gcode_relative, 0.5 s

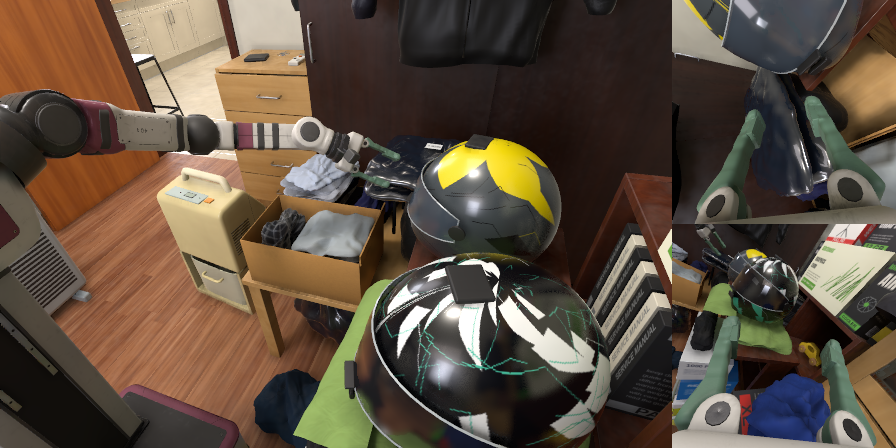R 609 -256 214, 38 92 -3, 88 -36 31, 100. L 507 636 122, 81 29 -50, -19 -68 -71, 52. Camera 697 -127 577, -32 72 -62, 93 35 -8

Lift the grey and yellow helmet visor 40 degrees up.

T2 G91 G1 X37.2 Y-11.5 Z-33.3
